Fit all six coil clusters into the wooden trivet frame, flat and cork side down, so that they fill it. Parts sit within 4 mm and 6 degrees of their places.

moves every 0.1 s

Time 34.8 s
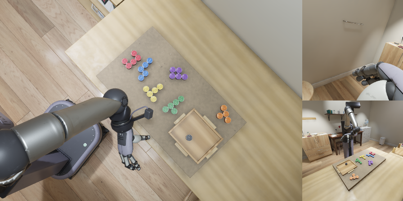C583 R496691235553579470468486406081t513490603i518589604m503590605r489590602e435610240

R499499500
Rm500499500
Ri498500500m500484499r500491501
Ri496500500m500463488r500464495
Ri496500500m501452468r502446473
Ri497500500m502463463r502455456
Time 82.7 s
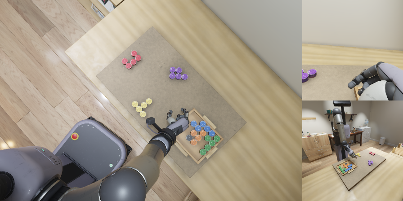C583 R527723270494577564598492518019t512517604i513562605m506537562r491533555e489623221

R486498524501476499500
R486499524501476500500
R485499525501476500500
R484500527500475500500
R483500528500475500500
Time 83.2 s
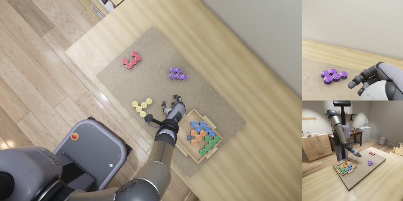C583 R520723281472576558585492552019t512517604i513562605m506537562r491533555e496627215

R483501529500475500500e516517493
R483501529501476499500e512517502
R482502531500476499500e507516513
R481503533500475499500e502515523
R479504535499475500500e497514532
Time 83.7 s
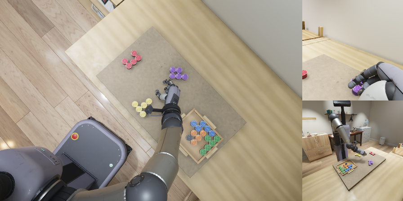C583 R512724295452576543558491581019t512517604i513562605m506537562r491533555e500633217

R478505536498475500500
R476506538497476500500
R474508540496476499500
R472509543496476498500
R471510543495477498500
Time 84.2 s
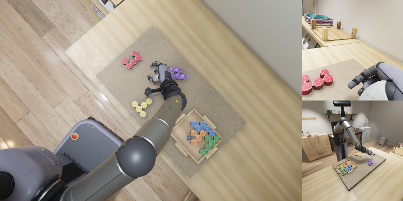C583 R501727311441579519525495597019t512517604i513562605m506537562r491533555e494641236

R472509541495480497500
R476508533496485497500
R482505525497490498500
R489503514
hold
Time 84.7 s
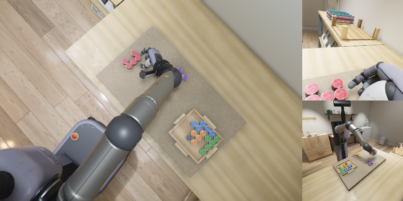C583 R493730322441581504507500600019t512517604i513562605m506537562r491533555e486651250

R498499501500499500500
hold
hold
hold
R497502504
R495505509
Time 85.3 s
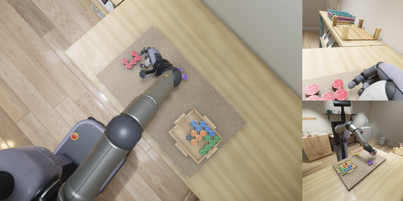C583 R493731322441581503506500600019t512517604i513562605m506537562r491533555e485651250

R493509511
R493511510
R495511506501501499500
R497512503
R499510501
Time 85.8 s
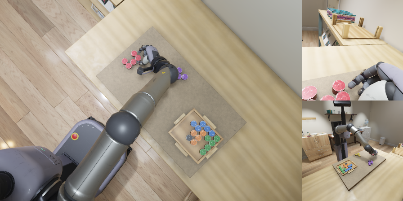C583 R491735326441581504506500600019t512517604i513562605m506537562r491533555e484656252

R499509500500500500500
hold
R499502499
hold
Rt501503501i500496500
Rt501504501i500495500
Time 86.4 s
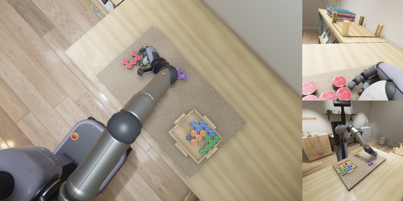C583 R491738326441581504506500600019t512518604i513561605m506537562r491533555e485658253

Ri500495500
Rt500505500i500495500
Rt500506500i500495500
Ri500495500
Rt500503499i500496499
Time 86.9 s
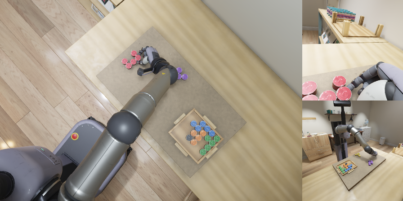C583 R491738326441581504506500600011t513523605i512556606m506537562r491533555e485658253

Rt501507497i502492497m500500498r500501499
Rt501512496i502488496m500500497r500500497
hold
R499499500m500500497r500500498
R499497500m500500497r500500498
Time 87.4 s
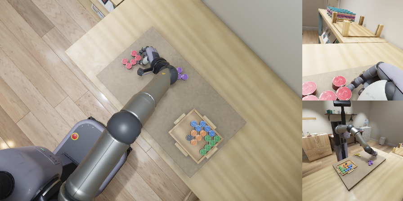C583 R491738326441581504506500600010t513523604i513554605m506537559r491534552e485658253

R499494500r500500498e502496497
R499488500
R500484498m500500497r500500498
R503480494501503501500
R507479487503507502500
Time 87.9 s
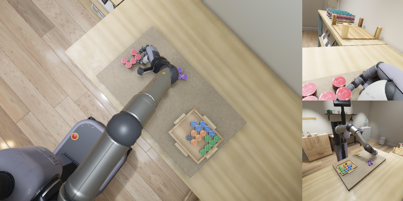C583 R491733326441581504507500600010t513523604i513554605m506537555r491534550e485654251

R512479479505512503500m500500498r500501498
R516481471506516503500
R517483468507520504500
R517486467507522503500e527476454
R516488469506523503500m500501499r500501499
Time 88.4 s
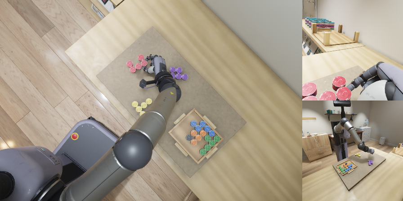C583 R497726317441577523528492596010t513523604i513554605m506537553r491535548e493642238

R514490470505523502500
R513492472505523502500
R511494473504523501500
R510495474503523501500
R510496476503524500500
